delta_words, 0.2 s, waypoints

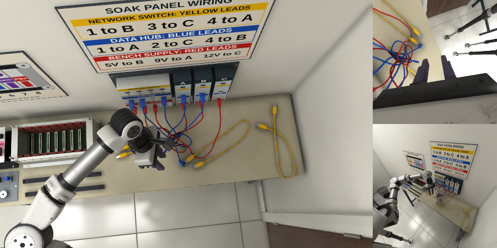R -76 1009 143, 33 90 -29, -8 -28 -96, 31. Base. Camera 1189, 0 97 25, 100 0 0

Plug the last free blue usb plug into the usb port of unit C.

R right 8 down 28 near 16 tipnear 3 ccw 22 tipright 11 B500500500
